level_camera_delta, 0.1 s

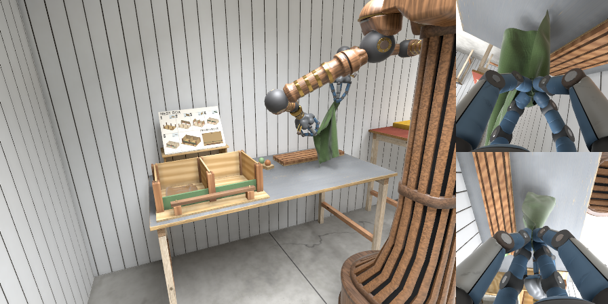R 707 207 1684, -3 99 12, -47 9 -88, 1, tips 0 -10 181, 11 1 180, 3 11 184, -10 -3 184. L 544 413 1638, 60 73 34, -77 63 2, 8, tips 0 15 174, 12 1 172, -1 -13 173, -12 2 173. Base. Camera 683, -2 30 96, 100 7 0

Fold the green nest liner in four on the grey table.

R486494492495500499499t500537472i452499460m497443455r557502455 L510512499509513494492t500481487i472500479m501529478r528498478 B500500500
